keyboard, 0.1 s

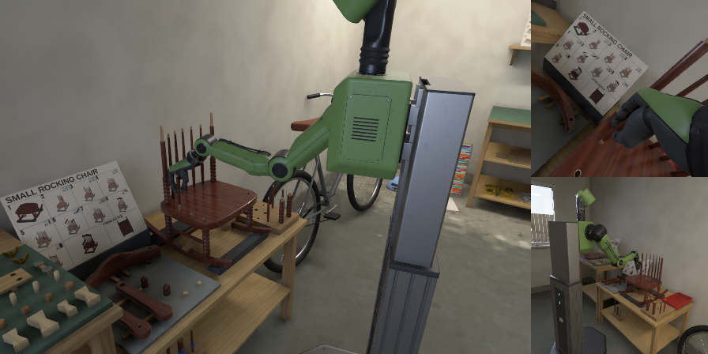R -311 590 1240, -6 100 2, -94 -6 33, 3, tips 14 37 124, 24 56 125, 6 54 125, -10 43 57. Base. Camera 838, 1 39 92, 100 -3 0

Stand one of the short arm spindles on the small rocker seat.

> f7 x2
